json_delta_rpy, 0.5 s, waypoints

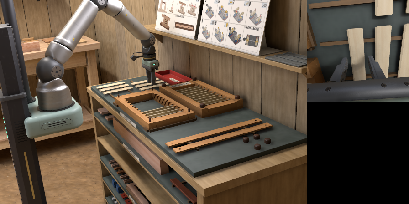R 573 165 57, 0 0 -100, 0 100 0, 44. Base. Camera -215 -1687 640, 37 87 -33, 91 -42 -8

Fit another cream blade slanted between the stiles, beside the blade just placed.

{"arm": {"position": {"x": -0.3, "y": -1.2, "z": -20.5}}, "base": {"forward": 0.0, "left": -0.4, "turn_left": 0.0}}
